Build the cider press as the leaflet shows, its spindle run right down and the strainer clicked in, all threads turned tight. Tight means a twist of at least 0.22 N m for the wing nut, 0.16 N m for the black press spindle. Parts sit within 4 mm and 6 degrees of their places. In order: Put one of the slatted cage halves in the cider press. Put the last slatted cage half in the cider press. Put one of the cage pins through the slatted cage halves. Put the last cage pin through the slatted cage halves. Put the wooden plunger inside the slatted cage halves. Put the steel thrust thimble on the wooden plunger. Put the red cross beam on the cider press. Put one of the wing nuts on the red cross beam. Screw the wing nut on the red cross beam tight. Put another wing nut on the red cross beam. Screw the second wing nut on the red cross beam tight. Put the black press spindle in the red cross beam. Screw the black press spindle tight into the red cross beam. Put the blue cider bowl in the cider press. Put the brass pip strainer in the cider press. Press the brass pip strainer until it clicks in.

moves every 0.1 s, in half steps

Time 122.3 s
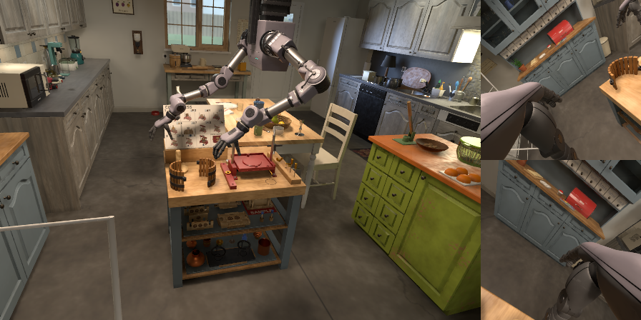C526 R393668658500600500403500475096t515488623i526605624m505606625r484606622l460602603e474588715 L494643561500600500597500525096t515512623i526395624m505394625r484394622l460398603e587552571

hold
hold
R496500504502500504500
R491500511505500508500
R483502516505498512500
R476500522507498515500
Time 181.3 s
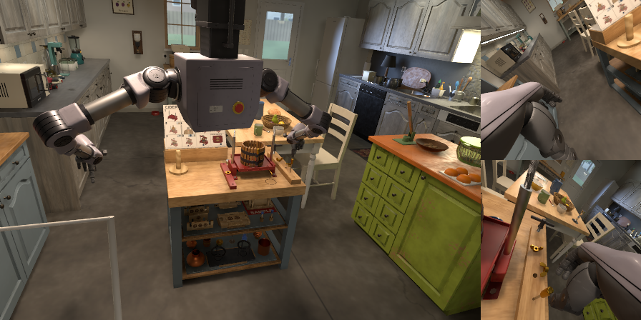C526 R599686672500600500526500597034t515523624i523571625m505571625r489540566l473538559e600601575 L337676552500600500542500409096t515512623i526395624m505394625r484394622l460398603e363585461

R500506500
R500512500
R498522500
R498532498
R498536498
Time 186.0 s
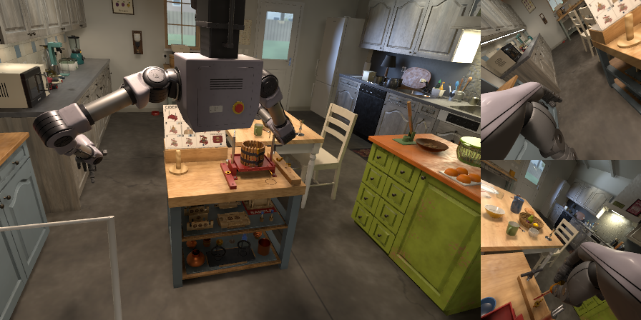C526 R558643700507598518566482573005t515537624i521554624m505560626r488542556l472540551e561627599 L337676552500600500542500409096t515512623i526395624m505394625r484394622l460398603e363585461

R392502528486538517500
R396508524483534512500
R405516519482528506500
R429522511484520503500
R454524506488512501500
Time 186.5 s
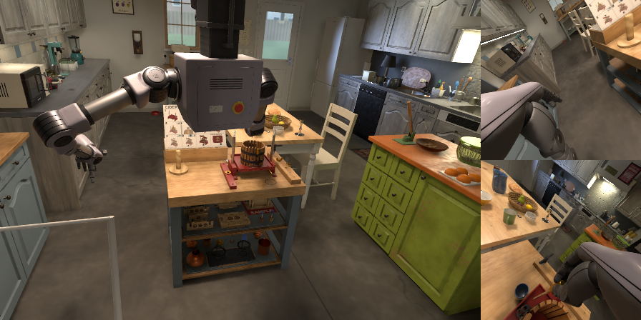C526 R532646705500600503585499553005t515537624i521554624m505560626r488542556l472540551e525624614 L337676552500600500542500409096t515512623i526395624m505394625r484394622l460398603e363585461

R476522502
R490518501498502500500
R498510500
R500504500
Rt500513495i500497499m500488494
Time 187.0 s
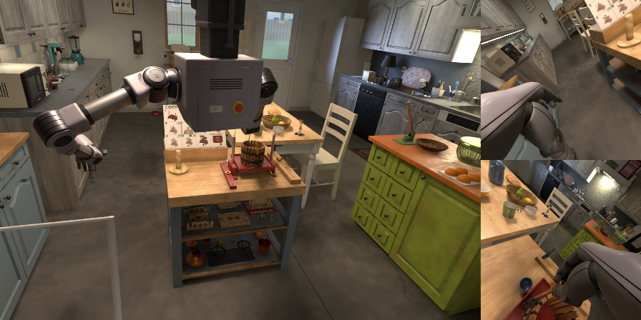C526 R529650705500600500586500550005t515537624i521554624m505560626r488542556l472540551e522623615 L337676552500600500542500409096t515512623i526395624m505394625r484394622l460398603e363585461

R500502500
hold
hold
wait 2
R502500502498500498500
R504502502
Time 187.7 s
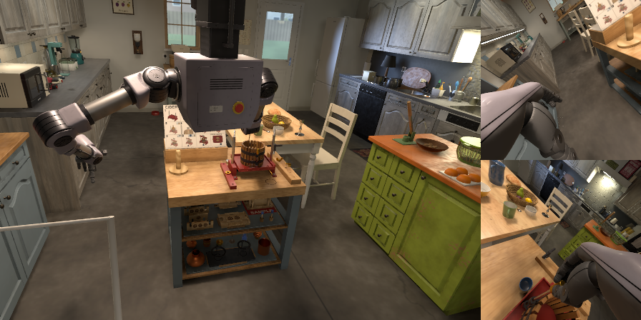C526 R529650706500600500586500550005t515536624i521554624m505560625r488542556l472540551e521623615 L337676551500600500542500409096t515512623i526395624m505394625r484394622l460398603e363585461

R504504502496500498500i500498500
R502510500
R500514502498500498500
R500522500
R498528500
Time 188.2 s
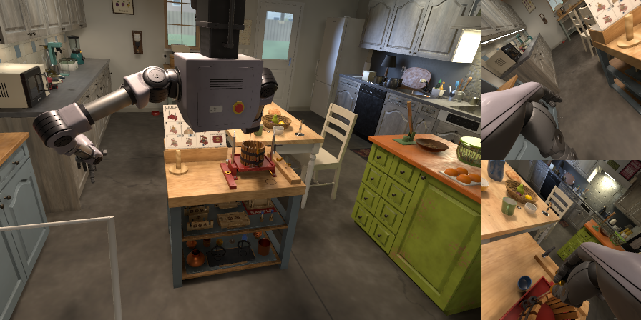C526 R530653706501600497586500550005t515536624i521554625m505560625r488542556l472540551e521623615 L337676552500600500542500409096t515512623i526395624m505394625r484394622l460398603e363585461

R498538500
R498552496
R497558492
R498542498t502507498i500496498m500499501r500501499
R498524504t502507498m500500501
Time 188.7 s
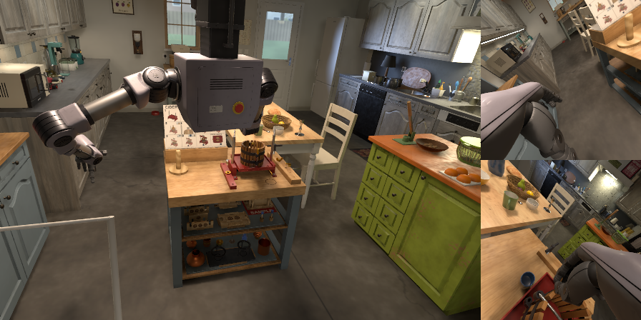C526 R529663706501600497586500550000t515544621i521553624m505551622r488543556l472540551e520624614 L337676551500600500542500409096t515512623i526395624m505394625r484394622l460398603e363585461

R498518502t500494503i500500501m500504503r500497510l501497509
Rt500497503i500499501m500500503
R500504500t500499502i500497501m500499502
Rt500503501m500497501
Rt500505499i500496499m500497499l500500499
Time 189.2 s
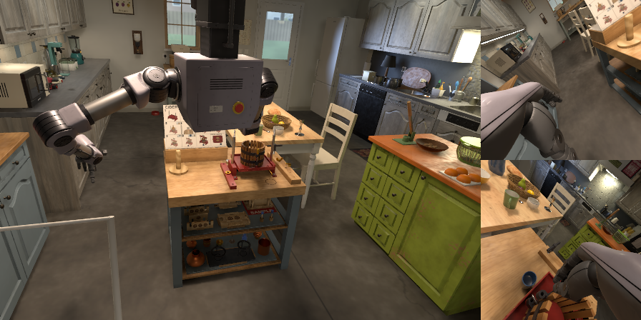C526 R529666706501600497586500550000t515541625i521553626m505552625r489540566l473537560e520624614 L337676552500600500542500409096t515512623i526395624m505394625r484394622l460398603e363585461

Rt501512496i499492497m500494497r500500498l500500498
Rt501510497i499494498m500495498r500500497l500500497
Rt501504499i500497499m500498500r500500497
Rt501503499m500499500r500500497l500500498
Rr500501498l500501499
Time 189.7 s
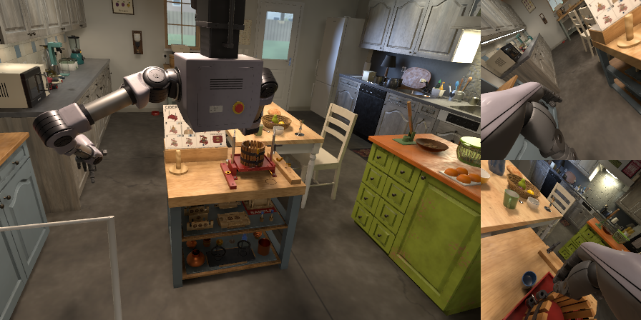C526 R529666706501600497586500550000t515542625i521552626m505550625r489540562l473537556e520624614 L337676552500600500542500409096t515512623i526395624m505394625r484394622l460398603e363585461

Ri500497499r500501500
hold
Rr500500501l500500501
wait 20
R502500502
R502500504502500502500
R504500504502500504500
R506500503502500504500
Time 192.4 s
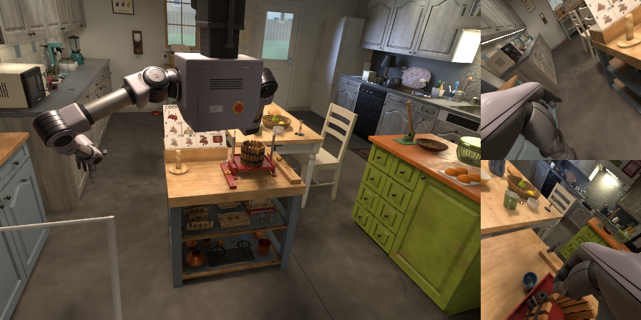C526 R529666707500600498586501550000t515542625i521552626m505550625r489541562l473538557e521624614 L337676552500600500542500409096t515512623i526395624m505394625r484394622l460398603e363585461

R507500505502500504500
R507498507502500504500
R507498507502500504500
R507498505502500504500
R505500506502500504500
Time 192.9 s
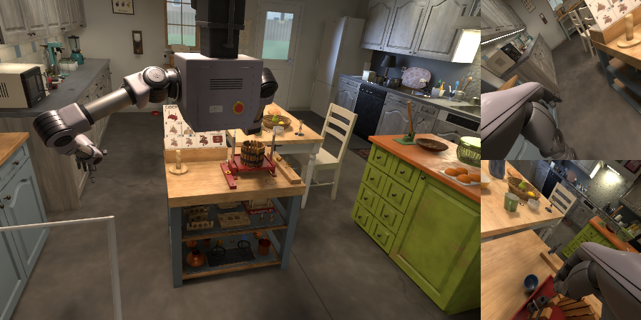C526 R531666708497600500586503550000t515542625i521552626m505550625r489541562l473538557e523624614 L337676552500600500542500409096t515512623i526395624m505394625r484394622l460398603e363585461

R504500504502500504500
R504500504502500502500
hold
R502500502
hold
hold
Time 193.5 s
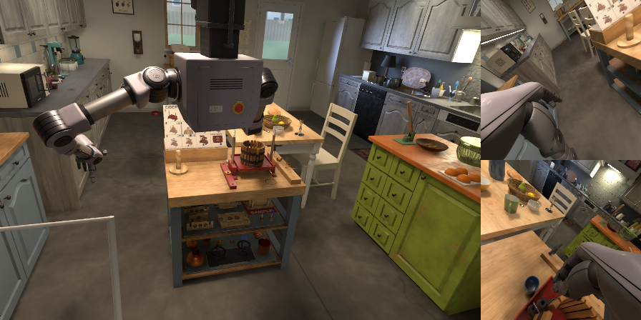C526 R532666709495600502586503550000t515542625i521552626m505550625r489541562l473538557e524624614 L337676552500600500542500409096t515512623i526395624m505394625r484394622l460398603e363585461

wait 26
R500500500502500502500
R500500502
R502500504502500504500
R503498506502500504500
R503498506503500506500
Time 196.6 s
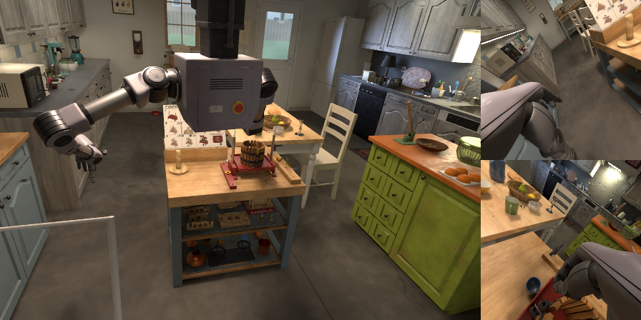C526 R532665710493600504586504551000t515542625i521552626m505550625r489541562l473538557e525624614 L337676552500600500542500409096t515512623i526395624m505394625r484394622l460398603e363585461

R503500506505500506500
R503500506504500504500
R500500504502500504500
R500498504
hold
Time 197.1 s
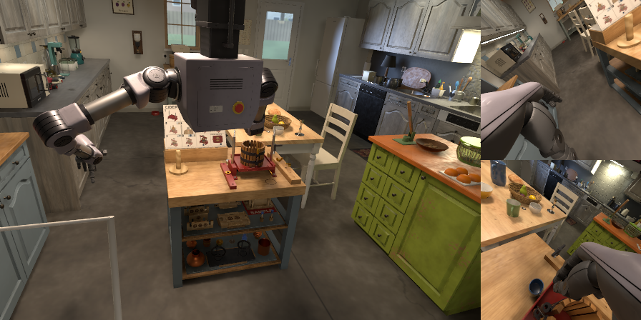C526 R532665711489599506586506551000t515542625i521552626m505550625r489541562l473538557e527624614 L337676552500600500542500409096t515512623i526395624m505394625r484394622l460398603e363585461

hold
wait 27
R500500500502500500500
hold
R498500502504500500500
R498500504506500497500
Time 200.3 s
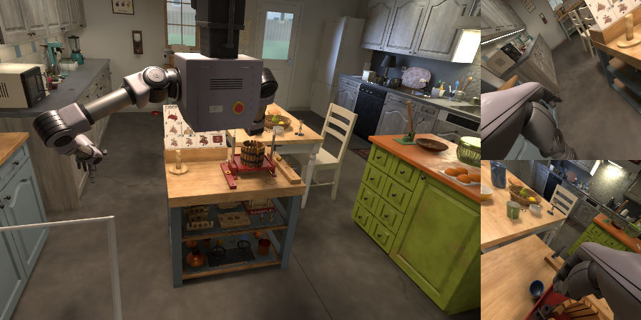C526 R532665712490599509586505551000t515542625i521552626m505550625r489541562l473538557e527624614 L337676552500600500542500409096t515512623i526395624m505394625r484394622l460398603e363585461

R498500502506500497500
hold
R500500500502500500500
hold
hold
hold
